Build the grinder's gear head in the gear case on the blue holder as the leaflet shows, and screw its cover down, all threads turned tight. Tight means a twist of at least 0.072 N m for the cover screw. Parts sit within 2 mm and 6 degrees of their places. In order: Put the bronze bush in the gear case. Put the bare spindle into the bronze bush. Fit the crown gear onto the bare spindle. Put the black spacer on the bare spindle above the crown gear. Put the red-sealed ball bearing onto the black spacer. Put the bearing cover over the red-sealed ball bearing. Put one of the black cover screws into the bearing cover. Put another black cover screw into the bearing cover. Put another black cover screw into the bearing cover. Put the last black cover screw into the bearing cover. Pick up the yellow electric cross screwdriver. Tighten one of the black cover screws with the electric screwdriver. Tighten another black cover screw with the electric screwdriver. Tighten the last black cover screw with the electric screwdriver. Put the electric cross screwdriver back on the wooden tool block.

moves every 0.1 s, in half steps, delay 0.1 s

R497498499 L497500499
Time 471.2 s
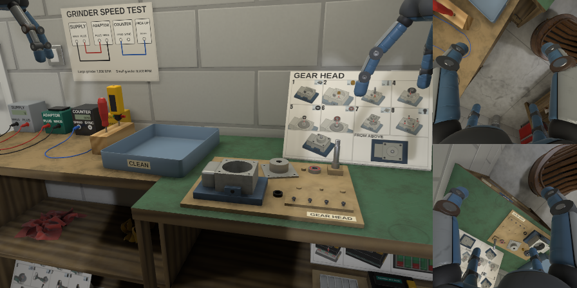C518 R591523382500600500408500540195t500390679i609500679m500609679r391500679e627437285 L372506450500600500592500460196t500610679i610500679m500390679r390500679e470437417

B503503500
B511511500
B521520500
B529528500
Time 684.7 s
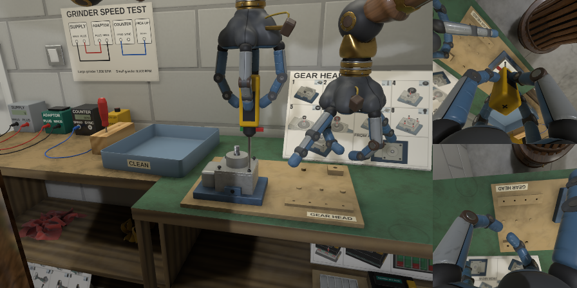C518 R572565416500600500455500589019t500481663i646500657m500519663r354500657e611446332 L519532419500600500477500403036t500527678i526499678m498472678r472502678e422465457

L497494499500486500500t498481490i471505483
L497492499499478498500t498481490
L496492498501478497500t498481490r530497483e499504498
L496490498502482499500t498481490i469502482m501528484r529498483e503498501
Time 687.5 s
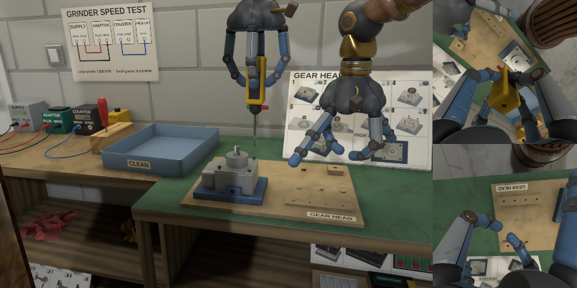C518 R572565416500600500455500589019t500481663i646500657m500519663r354500657e611446332 L523524436499600500476500403036t500527678i528500678m501472678r473500678e422458460

L495502496
L494508494
L495514496
L496516498
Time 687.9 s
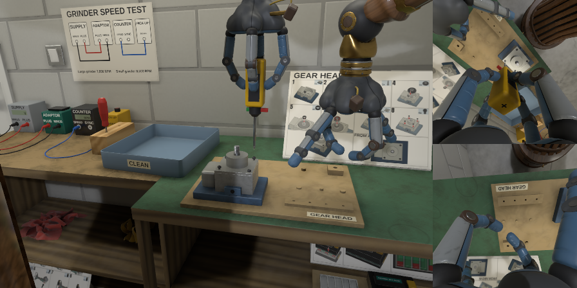C518 R572565416500600500455500589019t500481663i646500657m500519663r354500657e611446332 L523526436499600500476500403036t500527678i528500678m501472678r473500678e422459459

L496512498
L496508498
L497506499t499481490i470498482m497528484r529502483
L497504499
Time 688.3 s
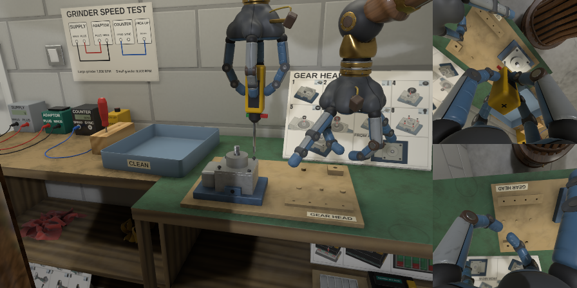C518 R572565416500600500455500589019t500481663i646500657m500519663r354500657e611446332 L523529436499600500476500403036t500527678i528500678m501472678r473500678e421461459

hold
L496500498
L496502498
L496502498
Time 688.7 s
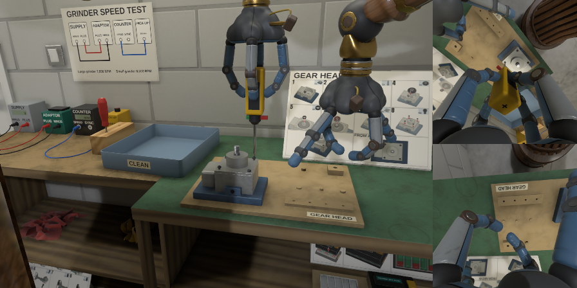C518 R572565416500600500455500589019t500481663i646500657m500519663r354500657e611446332 L523530436499600500476500403036t500527678i527499678m499472678r472501678e421461458

L497502499
L497502499
L496502498
L496504498
L496506498t499482490i470500483m500528484
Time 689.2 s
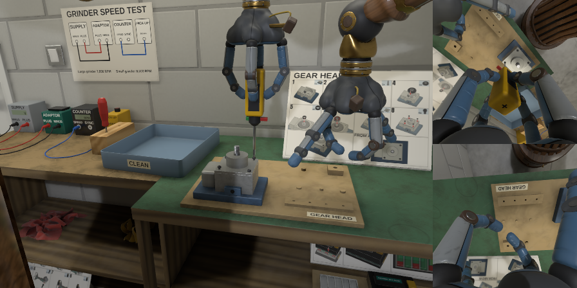C518 R572565416500600500455500589019t500481663i646500657m500519663r354500657e611446332 L523531436499600500476500403036t500527678i527499678m499472678r472501678e421462458

Lt499481490r529500483
Lt499481490
Lt499481490
Lt499481490e503498501
